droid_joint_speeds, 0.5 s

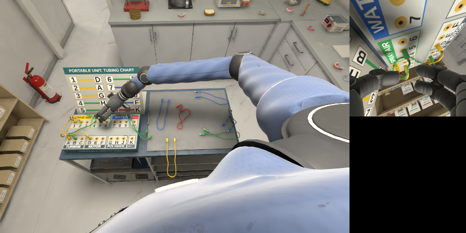R joints 55 33 -84 96 -31 -1 -7, 737 127 124, 12 80 -59, -81 42 41, 25, tips 0 -24 158, 15 23 160, -15 23 160. Torso joints 920. Base. Head -25 58. Camera 119 -35 901, 47 -22 -85, -43 -90 0

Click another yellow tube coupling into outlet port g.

[0.04, 0.06, -0.03, 0.11, -0.03, -0.05, -0.02, 0.84, 0.000, 0.000, 0.000, 0.000, 0.000, 0.000, 0.000, 0.000, 0.000, -0.001, 0.000, 0.000, 0.000, 0.00, 0.00]
